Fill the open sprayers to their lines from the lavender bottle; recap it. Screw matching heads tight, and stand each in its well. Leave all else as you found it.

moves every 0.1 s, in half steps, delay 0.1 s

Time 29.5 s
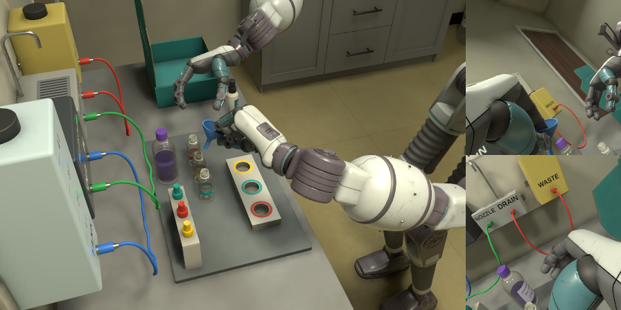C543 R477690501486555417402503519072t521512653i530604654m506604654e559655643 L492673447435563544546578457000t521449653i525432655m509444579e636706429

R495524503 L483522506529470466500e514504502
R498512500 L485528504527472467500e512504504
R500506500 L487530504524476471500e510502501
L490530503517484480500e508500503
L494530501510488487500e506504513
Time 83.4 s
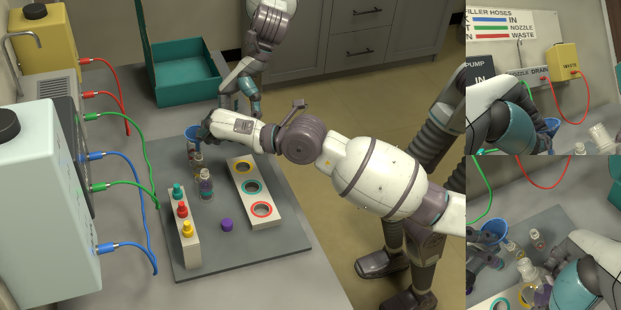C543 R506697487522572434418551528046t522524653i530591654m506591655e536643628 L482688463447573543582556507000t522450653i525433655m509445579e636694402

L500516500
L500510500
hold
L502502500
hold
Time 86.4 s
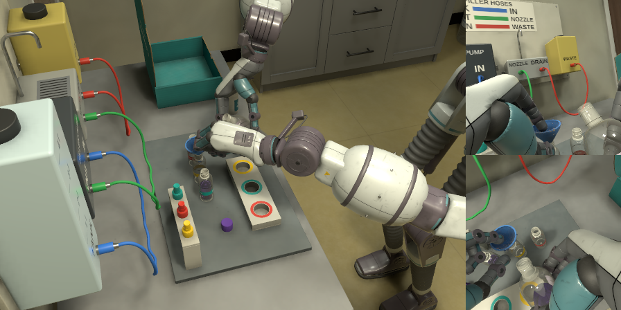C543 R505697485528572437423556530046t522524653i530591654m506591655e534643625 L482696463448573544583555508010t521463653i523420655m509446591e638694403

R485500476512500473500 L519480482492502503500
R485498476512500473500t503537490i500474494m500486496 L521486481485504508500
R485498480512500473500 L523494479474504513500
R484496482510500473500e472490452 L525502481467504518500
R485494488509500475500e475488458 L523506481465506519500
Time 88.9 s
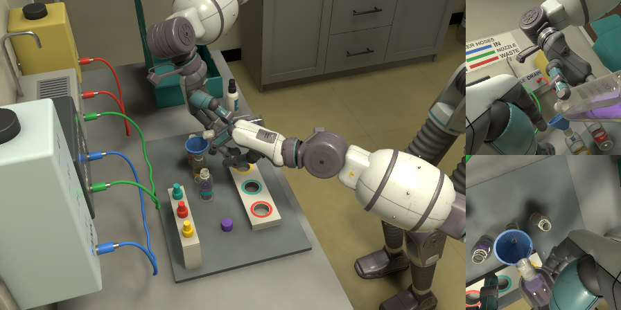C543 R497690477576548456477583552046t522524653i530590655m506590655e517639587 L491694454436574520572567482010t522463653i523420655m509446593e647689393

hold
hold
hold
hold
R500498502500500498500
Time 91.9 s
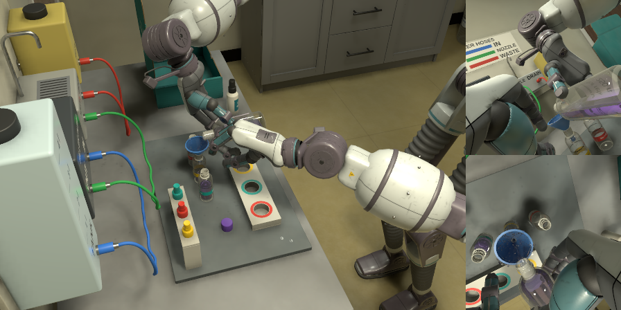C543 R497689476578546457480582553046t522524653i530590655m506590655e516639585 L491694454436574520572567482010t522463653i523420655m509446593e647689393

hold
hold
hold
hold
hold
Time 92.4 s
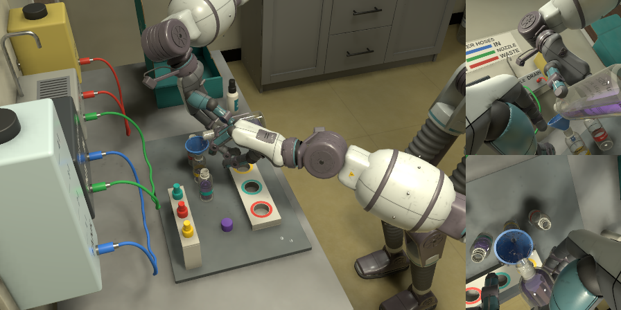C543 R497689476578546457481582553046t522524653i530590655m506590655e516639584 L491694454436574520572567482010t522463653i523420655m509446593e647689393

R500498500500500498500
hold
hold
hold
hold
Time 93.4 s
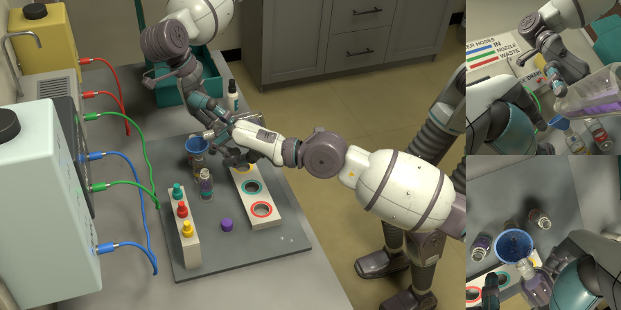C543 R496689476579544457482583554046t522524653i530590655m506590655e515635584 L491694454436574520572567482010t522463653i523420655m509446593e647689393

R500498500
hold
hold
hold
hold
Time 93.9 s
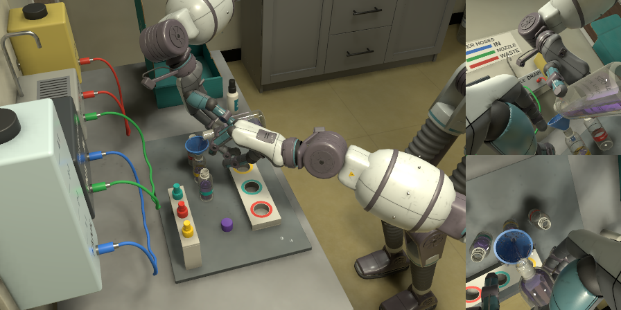C543 R496689476579544457483583554046t522524653i530590655m506590655e514634585 L491694454436574520572567482010t522463653i523420655m509446593e647689393

R500498500502500498500
hold
hold
hold
hold
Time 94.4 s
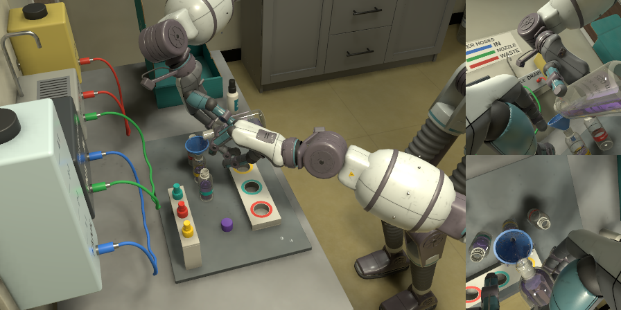C543 R496689476579544458483582554046t522524653i530590655m506590655e514634584 L491694454436574520572567482010t522463653i523420655m509446593e647689393

hold
hold
hold
hold
hold
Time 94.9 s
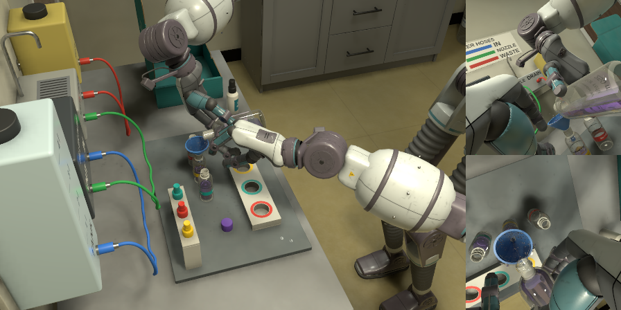C543 R496689476579544458483582554046t522524653i530590655m506590655e514634584 L491694454436574520572567482010t522463653i523420655m509446593e647689393

R500500500500500498500
hold
hold
hold
R500498500
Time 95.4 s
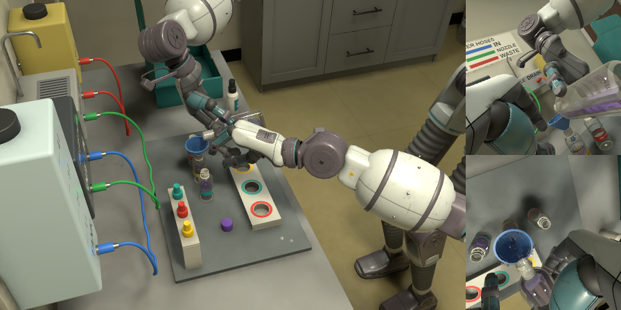C543 R496689476580544458484582555046t522524653i530590655m506590655e514634584 L491694454436574520572567482010t522463653i523420655m509446593e647689393

hold
hold
hold
R498500500500500498500
hold
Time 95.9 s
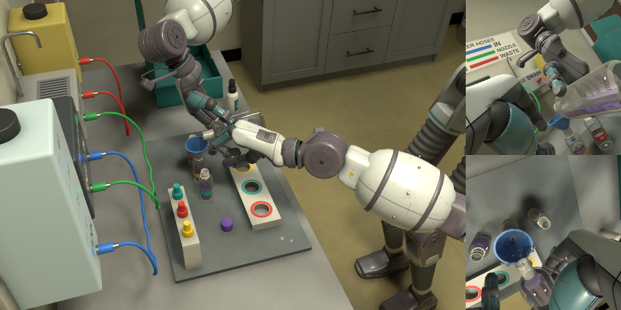C543 R496689476580544458484582555046t522524653i530590655m506590655e514634584 L491694454436574520572567482010t522463653i523420655m509446593e647689393

hold
hold
hold
R500498500
hold
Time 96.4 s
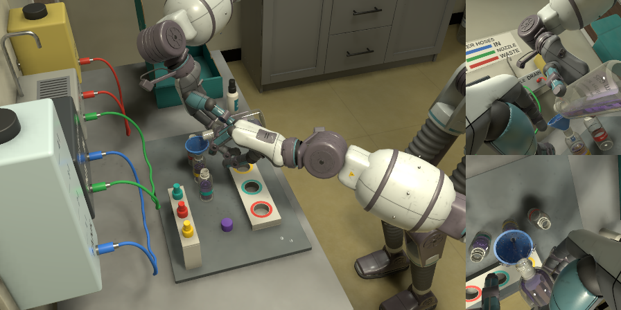C543 R496689476580543458484582555046t522524653i530590655m506590655e514634583 L491694454436574520572567482010t522463653i523420655m509446593e647689393

hold
hold
R504506501496500512500
R506510503491500521500
R505512505489500525500
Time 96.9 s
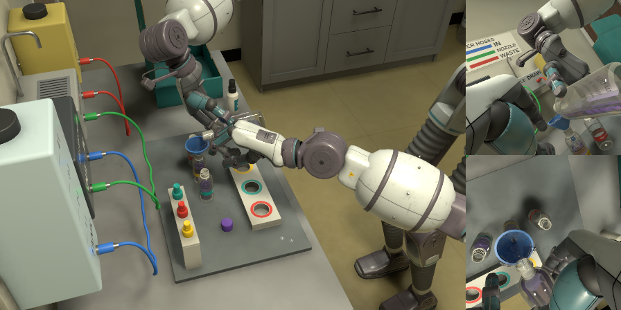C543 R496690476578546457480582553046t522524653i530590655m506590655e514634584 L491694454436574520572567482010t522463653i523420655m509446593e647689393

R503510505491500523500
R504510503493500519500
R502506498494502513500
R500504500
R500500500
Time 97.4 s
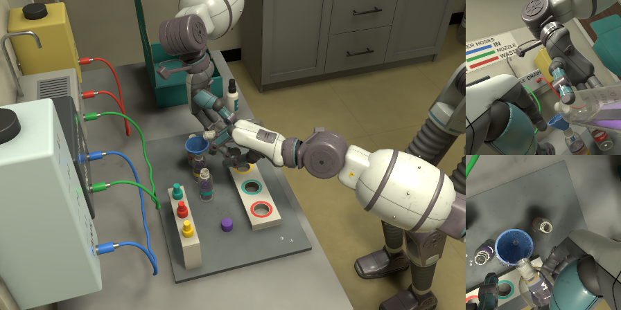C543 R497692476569555453467582548046t522524653i530590655m506590655e517635593 L491694454436574520572567482010t522463653i523420655m509446593e647689393

hold
hold
hold
hold
hold
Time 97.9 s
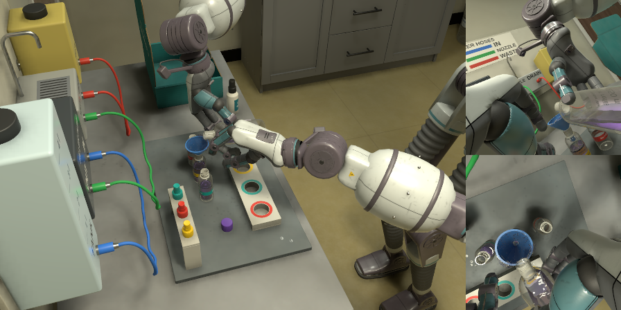C543 R497692476569555453467582548046t522524653i530590655m506590655e517635593 L491694454436574520572567482010t522463653i523420655m509446593e647689393

hold
hold
hold
hold
hold
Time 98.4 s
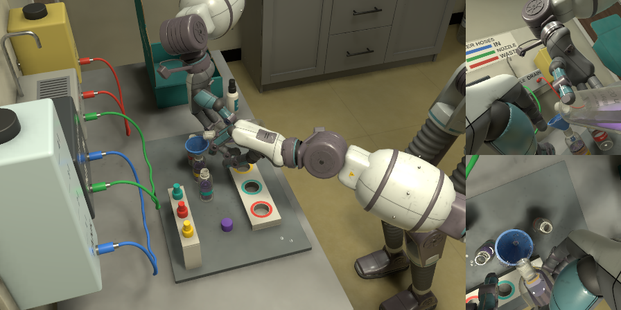C543 R497692476569555453467582548046t522524653i530590655m506590655e517635593 L491694454436574520572567482010t522463653i523420655m509446593e647689393

hold
hold
hold
hold
hold
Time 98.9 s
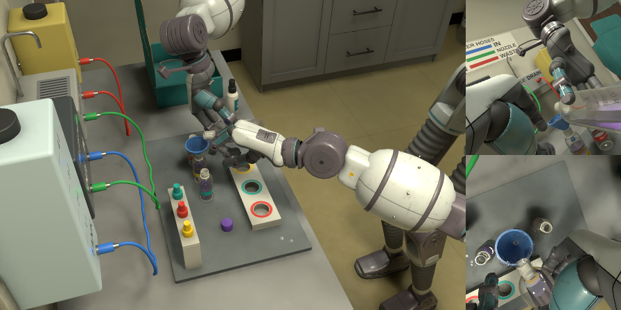C543 R497692476569555453467582548046t522524653i530590655m506590655e517635593 L491694454436574520572567482010t522463653i523420655m509446593e647689393

hold
hold
hold
R500500500499498504500 L498498502504500499500
R502502502497498508500 L495494503509500495500
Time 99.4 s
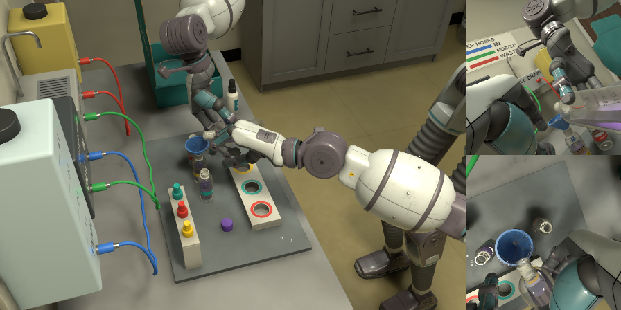C543 R497692476569555453467582548046t522524653i530590655m506590655e517635593 L491694454436574520572567482010t522463653i523420655m509446593e647689393

R504504503494498515500 L491490507516498488500
R508508503491500521500e507496535 L486486512523496483500
R507510505490500529500e512496544 L481484518531494478500
R509512511488500533500 L479486519533494476500
R509508519487498535500 L477494519529494480500
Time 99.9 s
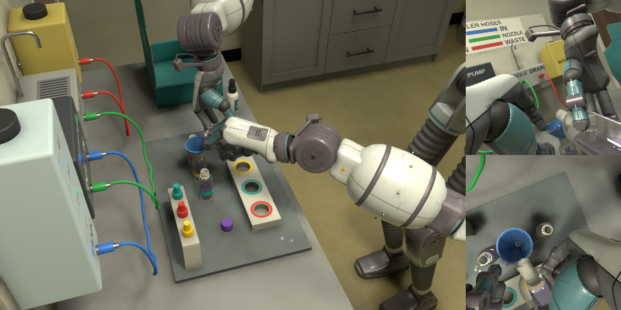C543 R498695477559563450452577542046t522524653i530590655m506590655e518635599 L488691457445577533581559496010t522463653i523420655m509446593e643690394

R510508532488500533500 L477504519522494485500
R510504548488500533500 L479516519513496492500
R510502562486500532500 L482516516506498497500
R512502572486500532500 L486520514
R512500574486500530500e557486601 L488518513
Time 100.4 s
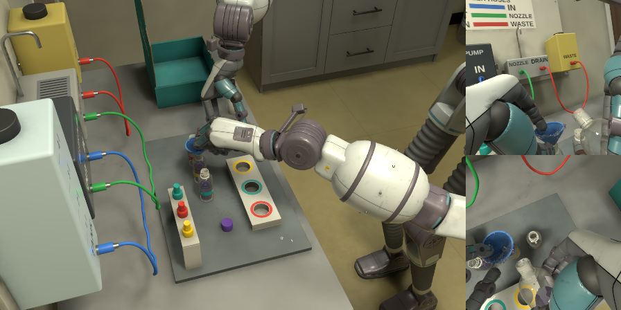C543 R499696487539572443431564533046t522524653i530590655m506590655e526635618 L483694462451576543586551507010t522463653i523420655m509446593e636692400

R511500568488500529500 L493514509
R508500558491500525500 L495508503
R507502541494500517500 L498504500
R505500525494500511500
R503500510
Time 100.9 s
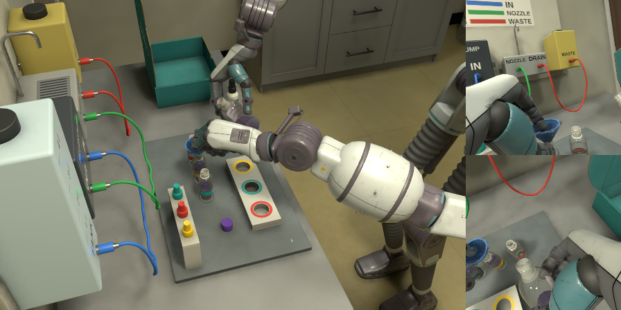C543 R501696502523573436419551529046t522524653i530590655m506590655e539633638 L481696463451576542586551507010t522463653i523420655m509446593e635694403

hold
hold
hold
Lt500497500i500503500
Lt500495500i501505500
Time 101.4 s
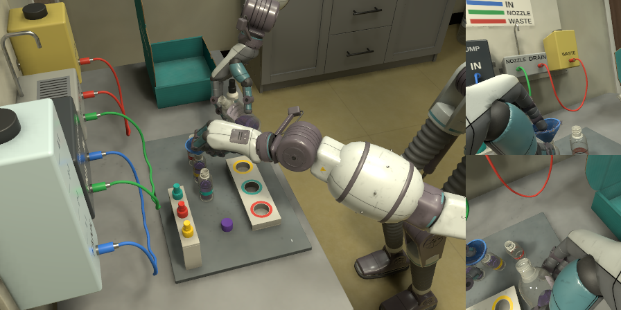C543 R501696502523573436418550528046t522524653i530590655m506590655e541633641 L481696463451576542586551507010t522463653i523420655m509446593e635694403

hold
Lt500496500i501505500
Lt500496500i500505500
hold
Lt499496500i500505500
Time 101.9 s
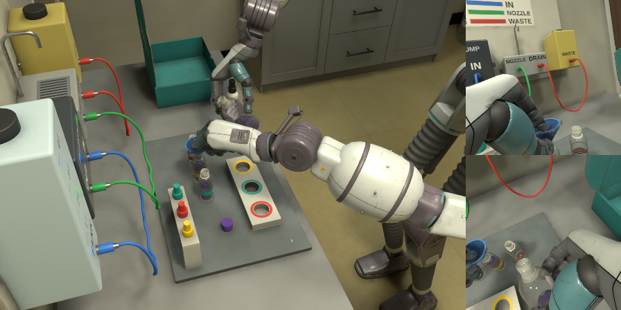C543 R501696502523573436418550528046t522524653i530590655m506590655e541633640 L481696463451576542586551507000t522457653i524428655m509446593e635694403

Lt500496500i501505500
Lt500496500i501505500
Lt500496500i501505500
Lt500496500i501505499
Lt500497499i500504499
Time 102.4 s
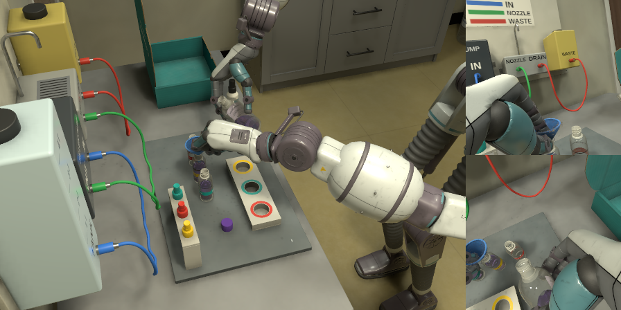C543 R501696502523573436418550528046t522524653i530590655m506590655e541633640 L481696463451576542586551507000t521453653i525433656m509446593e635694403

Lt501493498i501508498m500500497
Lt501489496i502511496m500501496
hold
Lm500500496
L500498500t501490497i501510497m500500496
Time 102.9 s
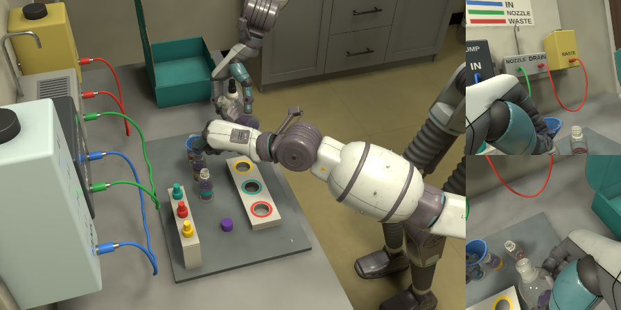C543 R501696502523573436418550528046t522524653i530590655m506590655e541633640 L481696463451576542586551507000t521451653i526435655m509447589e635694403

L500496500500500498500m500500496
L500488500m500500496
L500480500498500498500
L500468502498500498500t501488497i501510497m500500496
L499460504e483488490
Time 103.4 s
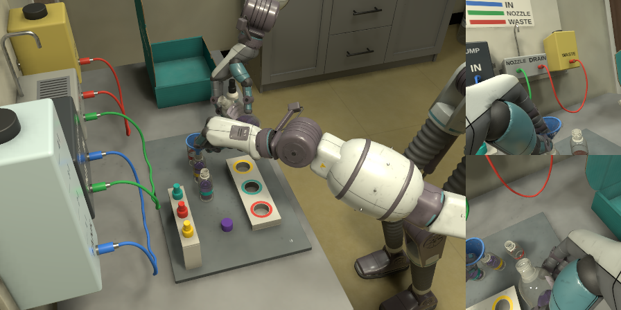C543 R501696502523573436418550528046t522524653i530590655m506590655e541633640 L481693463452577542586550507000t521452653i525436655m509446583e634693402

L496458512m500499497e478492495
L493462521e477498507
L489474537
L485482548m500499499
L487496555
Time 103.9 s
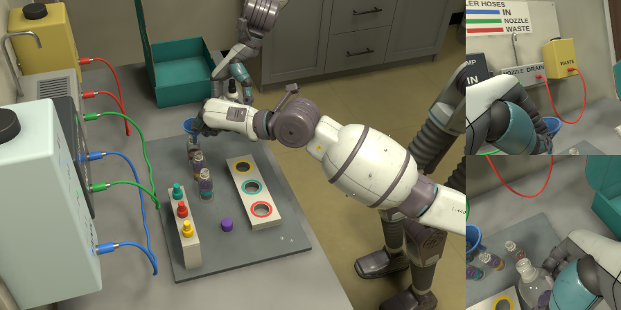C543 R501696502522573436418550528046t522524653i530590655m506590655e541633640 L480684469452577542587550507000t521452654i525435655m509445580e629692403

L487502551
L488504541
L492504527
L496502514
R500500500
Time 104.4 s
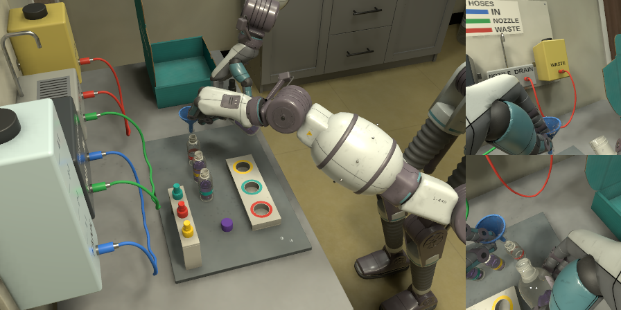C543 R501696502523573436418550528046t522524653i530590655m506590655e541633640 L477685479453577542587549507000t521452654i525435655m509445579e624696413

hold
hold
hold
L500504498500500498500
L500508498501500494500
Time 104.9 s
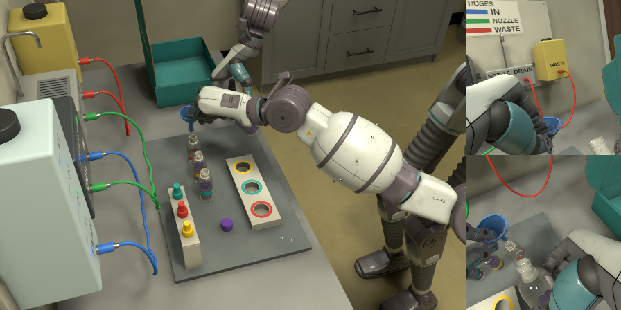C543 R501697502523573436418550528046t522524653i530590655m506590655e541633640 L477685479453577542587549507000t521452654i525435655m509445579e623696413

L498514498503500492500
L498518498503500492500
L500520498503500494500
L500518500
L500516500
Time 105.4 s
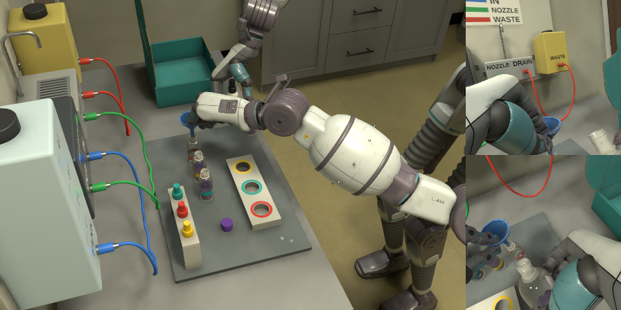C543 R501697502523573436418550528046t522524653i530590655m506590655e541633640 L477689479457579544589544508000t521452654i525435655m509445579e623696413

L500512500
hold
hold
hold
L500504500
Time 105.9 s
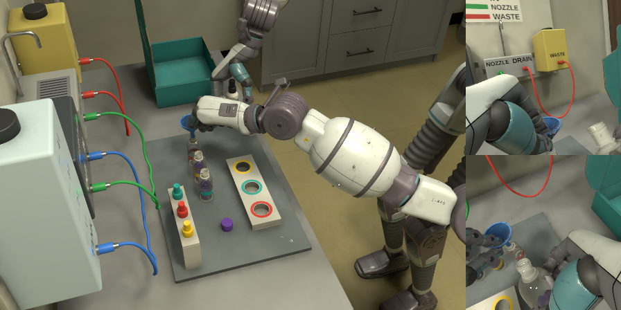C543 R501697502523573436418550528046t522524653i530590655m506590655e541633640 L477691479457579544589544508000t521452654i525435655m509445579e624696413

L500508500
L502516500
L502522500
L502522500502500500500
L500514500
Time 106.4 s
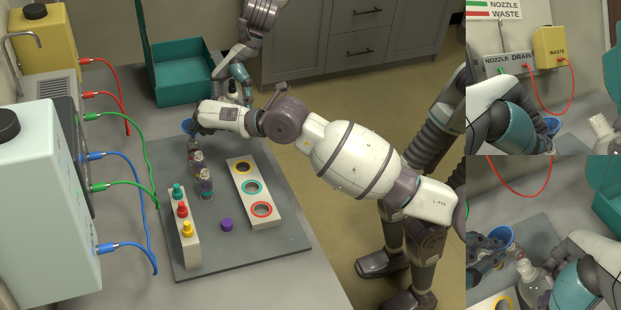C543 R501697502523573436418550528046t522524653i530590655m506590655e541633640 L477695479457579544589544508000t521452654i525435655m509445579e625697414

hold
hold
hold
Lt501494498i501506498
Lt500501500i500501500
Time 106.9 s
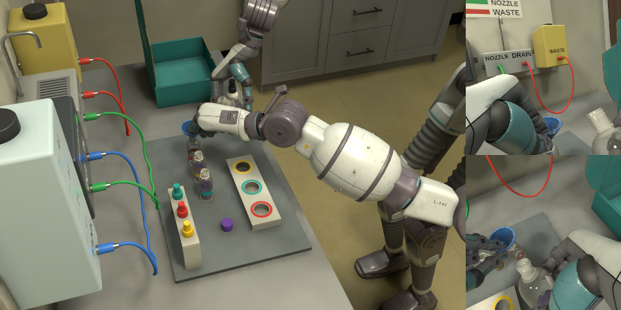C543 R501697502523573436418550528046t522524653i530590655m506590655e541633640 L477696479457578544589544508000t521452654i525435655m509445579e626697414

R498500498501500496500 Li500499500
R495500493503500492500
R492500487506500487500 L502498498t500501500i500499500
R489500480509500479500 L505492495i500499500
R485502474512500473500 L510486489t500505500i499495500m500500501
